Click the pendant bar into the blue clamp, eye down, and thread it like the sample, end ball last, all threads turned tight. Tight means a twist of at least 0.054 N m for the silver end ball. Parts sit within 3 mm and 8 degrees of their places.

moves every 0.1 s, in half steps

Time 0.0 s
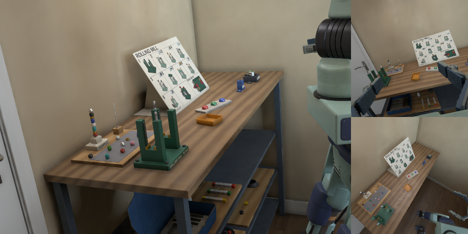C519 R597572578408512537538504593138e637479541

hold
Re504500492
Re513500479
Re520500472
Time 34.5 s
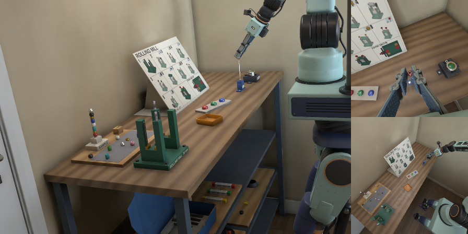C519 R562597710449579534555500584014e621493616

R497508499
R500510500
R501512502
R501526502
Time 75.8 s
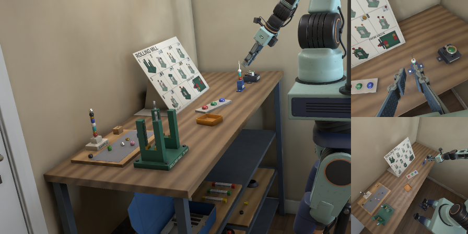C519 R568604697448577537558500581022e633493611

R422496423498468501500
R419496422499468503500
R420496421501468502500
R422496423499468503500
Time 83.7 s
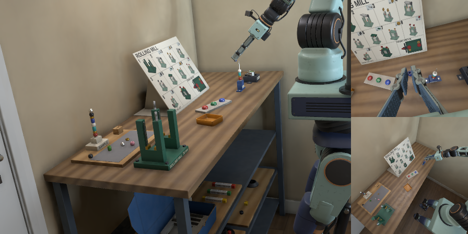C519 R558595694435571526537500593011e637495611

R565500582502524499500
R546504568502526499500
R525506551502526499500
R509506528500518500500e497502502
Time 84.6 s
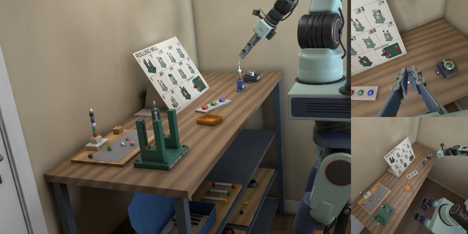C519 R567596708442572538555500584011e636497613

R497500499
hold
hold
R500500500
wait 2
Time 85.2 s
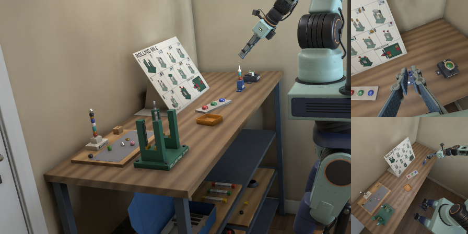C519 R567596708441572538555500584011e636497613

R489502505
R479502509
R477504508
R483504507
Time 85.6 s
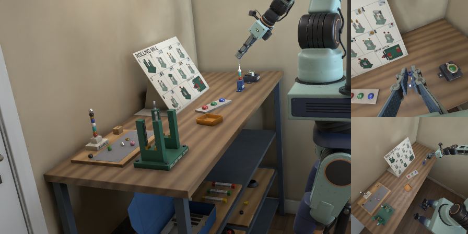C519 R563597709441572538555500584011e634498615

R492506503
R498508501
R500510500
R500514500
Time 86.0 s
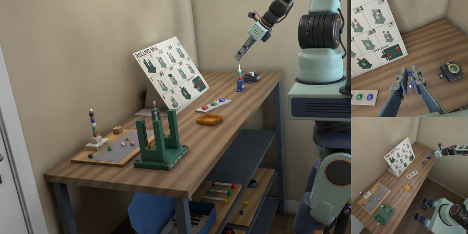C519 R562599710441571538555500584011e633499616

R500526500
R500540500
R500546500
R500540500
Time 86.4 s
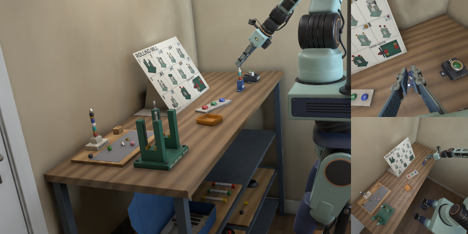C519 R562607710441571538555500584011e635503620

R500524500
R500508500
hold
hold
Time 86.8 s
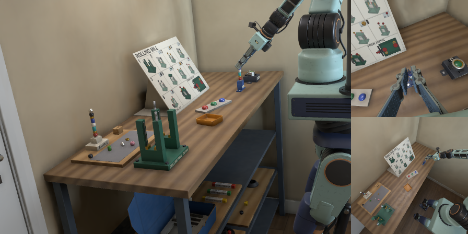C519 R562609710441571538555500584011e636505621

R500500500500500500512
hold
hold
hold
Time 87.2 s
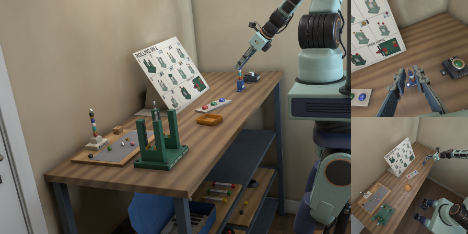C519 R562609710441571538555500584024e636505621

R510494493
R531480482
R541468468
R538466456500496500500
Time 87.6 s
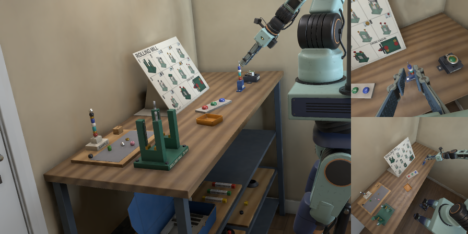C519 R568605706442571539555500584023e639502616

R505474443500490500500
R461486435500484500500e507482478
R428494428498478501500e496488491
R419498426498476501500e487490499
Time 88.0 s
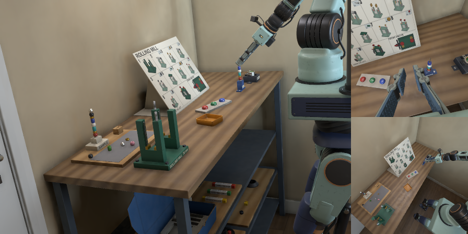C519 R559601690437571530543500590023e641497610

R418498425500476500500e484492501
R419496426500478500500e482492502
R420496424498476501500e479492504
R420498424498476501500e477494508
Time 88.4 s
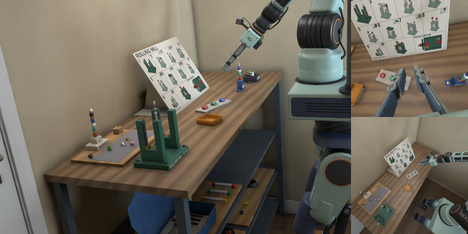C519 R544600675433571520529500596023e637495610

R419500426500478500500e475496512
R418500425500476500500
R418500425498476501500
R421504425498478501500
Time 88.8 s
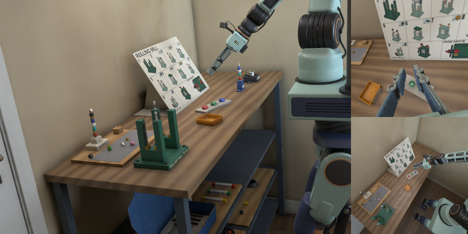C519 R524600657430571507510500600024e630494613

R420506424500478500500
R420508424500476500500
R419508426498476501500
R420510428499478503500
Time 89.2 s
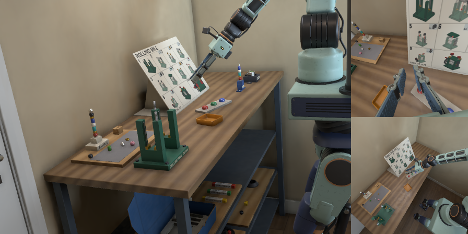C519 R506602640430571494492501600023e619495618

R421512425501478502500
R423514424500476500500
R421516425500476500500e433522526
R420518428500478500500
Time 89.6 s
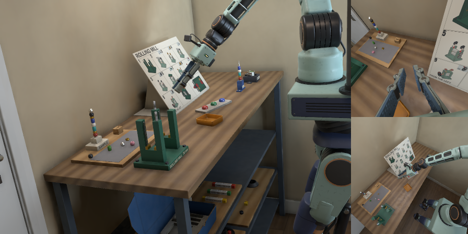C519 R488606623432571482474500597023e605498624

R422520427498480501500
R422520427498482501500
R422522427501484502500
R423522429501486502500
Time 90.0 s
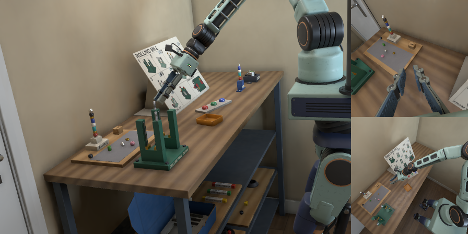C519 R471610607435571472461500592023e587504627

R424524426500484500500
R423526429500482500500
R425530428501478502500
R428532433501476502500
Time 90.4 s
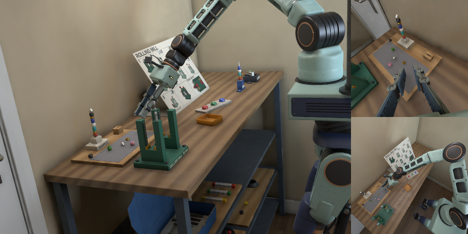C519 R454617591440570463448500585023e567511625

R439530445501476502500
R452530457501476502500
R472522473500482500500
R491510489
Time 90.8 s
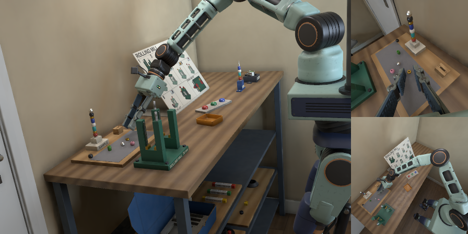C519 R446623583446571454435500576023e554519622

hold
hold
hold
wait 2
R501498502
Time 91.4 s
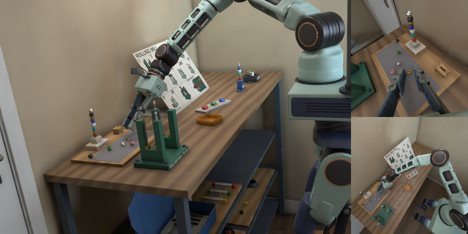C519 R446622583446570454435500576023e553519622

hold
hold
hold
R492512488e493516504
R486524478e484524501
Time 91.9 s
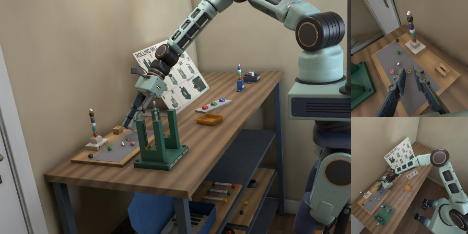C519 R445623582446570454435500576023e553521622

R487528480e482522498
R492526488e486520500
R496522493e491520504
R498520497e495516503
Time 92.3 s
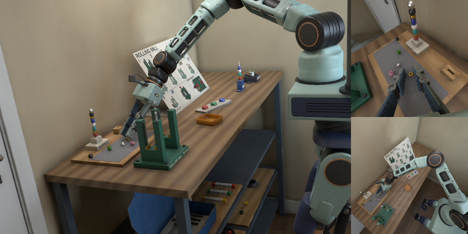C519 R443628579446570454435500576023e550525623

R500512500e497510502
Re500500500
hold
hold
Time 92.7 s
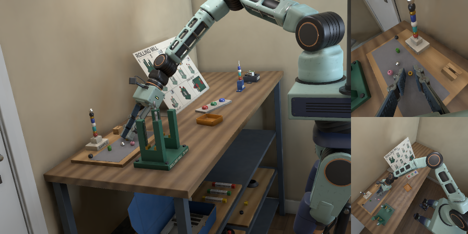C519 R443630579446570454435500576024e549526623

R500500500500500500485
hold
hold
hold
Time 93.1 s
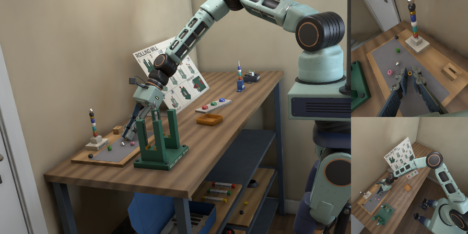C519 R443630579446570454435500576012e549526623

hold
hold
hold
R498500501500500500506
hold
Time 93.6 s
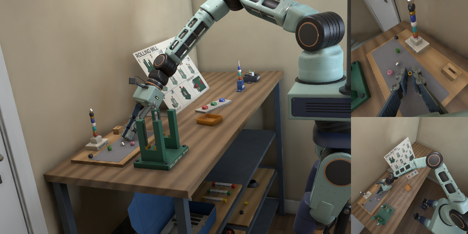C519 R443630579446570454435500576012e549526623

hold
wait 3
R508476504
R516450513
R529442526500504500500
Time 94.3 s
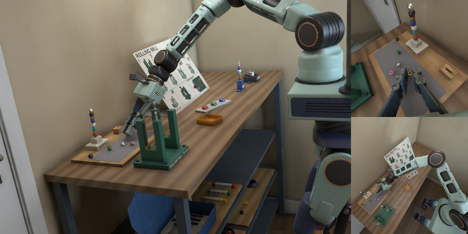C519 R445625581445570454436500577012e552522622

R542450537500508500500
R556460554498514501500
R567468568498518501500
R573472576500522500500
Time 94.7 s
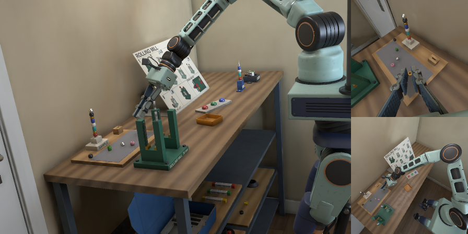C519 R454617590441570459442499582012e567512626

R575472575499522498500
R575474572499520498500
R573474574500520500500
R572474575500520500500
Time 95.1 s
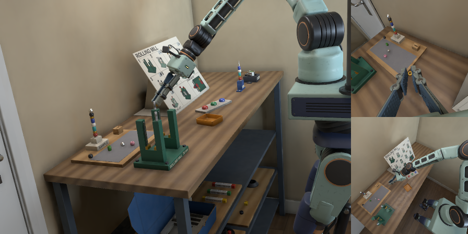C519 R473610608435570471459500591012e586504627

R573474574499522498500
R572476572499522498500e580478490
R575478575500522500500e580482487
R576478577500520500500e574482482
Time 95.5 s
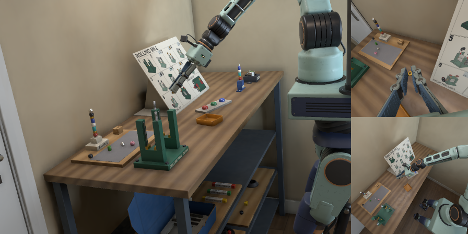C519 R489604625431570482475500597012e604499624

R575478575500520500500
R575480575500522500500
R575484575500522500500
R575486575500522500500
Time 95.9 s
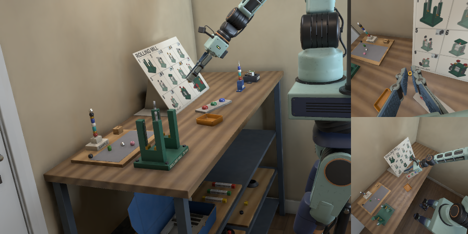C519 R506600642429570494491500600012e619495619

R577486579500522500500
R576488577500522500500
R576490577500522500500
R576492577500522500500
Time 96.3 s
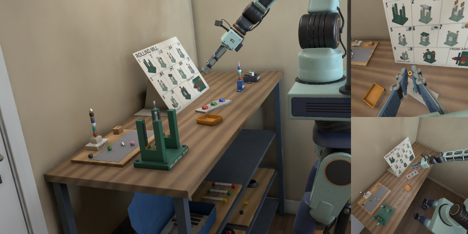C519 R522597659429570506508500600012e628494614

R577492579500522500500e531500482
R578494577501522497500e529502486
R577496576502520499500e525504491
R576498577500518500500e519506497
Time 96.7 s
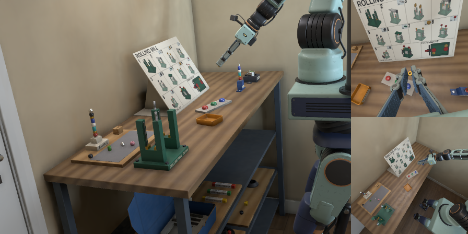C519 R539595675431570517523500597012e635494610

R577498579500516500500e518512502
R575498580500516500500e516514506
R574500578500518500500e514514507
R571500577502520499500e510512508
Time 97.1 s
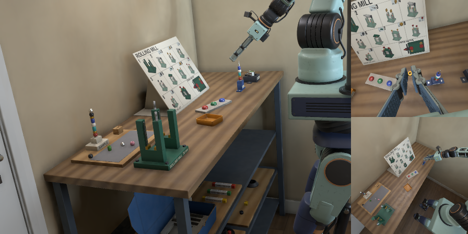C519 R556595693433570525535501594012e639497612

R564502577502524499500e504512509
R543506565500528500500
R524506547500528500500
R508504523502518499500
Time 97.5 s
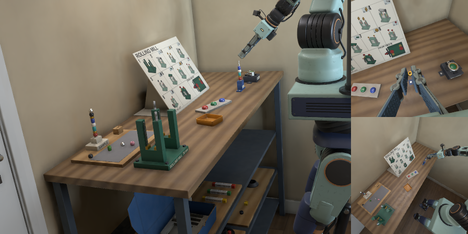C519 R566596707439570537552501585012e638499613

hold
hold
hold
R491500504
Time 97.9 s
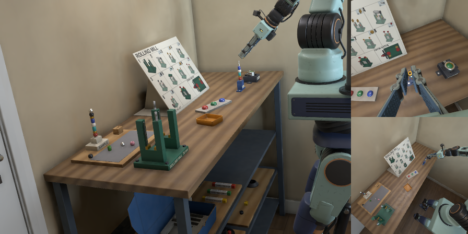C519 R567597708440570539555500584012e638498613

R481502508
R478504507
R482506505
R491506504
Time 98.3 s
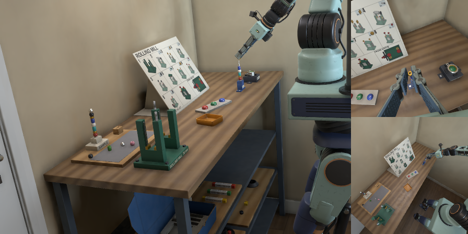C519 R563597709441570539555500584012e635499616

R497508502
R500510500
R502512499
R500518500
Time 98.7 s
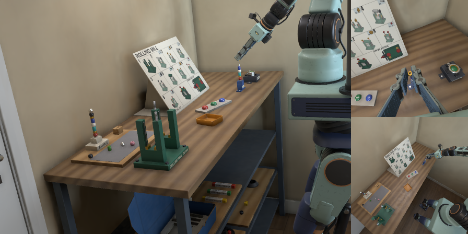C519 R562600710440570539555500584012e636500617

R500526500
R500528500
R500524500
R500512500
